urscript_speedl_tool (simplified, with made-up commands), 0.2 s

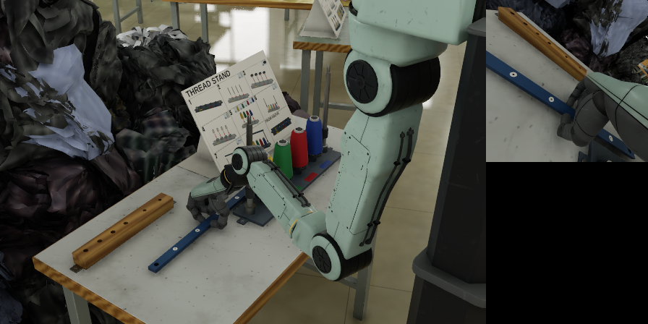R -104 932 1240, 0 100 -1, -82 1 58, 8, tips 22 36 128, 24 74 131, 8 52 84, -14 49 75. Camera 1695, -1 51 86, 100 1 0

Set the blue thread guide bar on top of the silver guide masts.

speedl(in_tool([0.001, -0.002, -0.065, 0.00, 0.00, 0.00]), a=5)
rq_move(255)
set_thumb([0.004, 0.006, 0.001])
set_index([0.002, -0.008, -0.001])
set_middle([0.000, 0.000, -0.012])
set_ring([0.000, 0.002, -0.009])
